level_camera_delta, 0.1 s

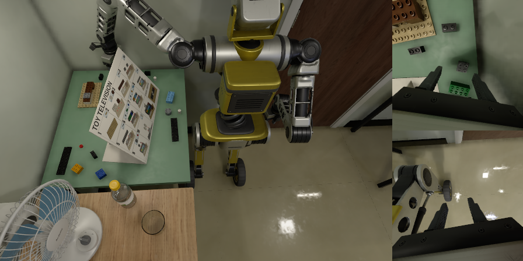R 471 1079 703, 0 100 0, 97 0 25, 48. L -377 858 868, 0 100 -1, 33 1 94, 72. Base. Camera 1677, 3 86 51, 100 -4 0

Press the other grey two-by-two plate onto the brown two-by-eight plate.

L500515503500500500499 B500500500
